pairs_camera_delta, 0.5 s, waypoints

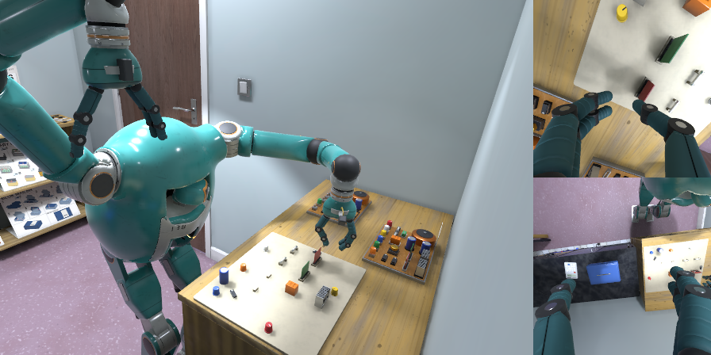R -249 -67 562, -5 92 40, 61 -29 74, 126, tips 0 -75 146, 12 74 147, -12 74 147. L 196 188 948, -5 91 41, -99 -11 13, 27, tips 0 23 146, 12 -21 147, -12 -21 147. Base. Camera 624, 5 -92 -40

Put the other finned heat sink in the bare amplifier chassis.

R: position x=+0 y=+0 z=+0 rotation rx=+0.1 ry=+0.0 rz=-0.1 | L: position x=-52 y=+67 z=-136 rotation rx=-1.3 ry=+21.1 rz=+9.1 grip=+1 thumb thumb_x=+0 thumb_y=+0 thumb_z=+0 index index_x=+0 index_y=+0 index_z=+0 middle middle_x=+0 middle_y=+0 middle_z=+0
